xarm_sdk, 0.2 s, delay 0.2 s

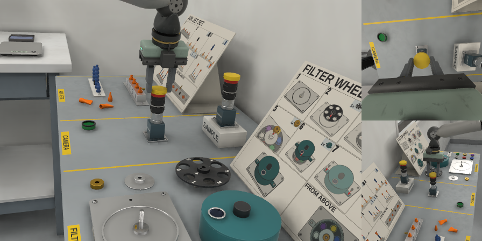R 692 163 1005, 0 20 -98, 100 0 0, 42. Camera 431 -694 1292, 33 86 -39, 94 -32 9
arm.set_servo_cartesian([692.0, 162.8, 1005.0, 179.8, -11.4, 90.3])
arm.set_gripper_position(327)

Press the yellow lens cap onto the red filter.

arm.set_servo_cartesian([692.0, 162.4, 1007.8, 179.8, -11.5, 90.3])
arm.set_gripper_position(544)
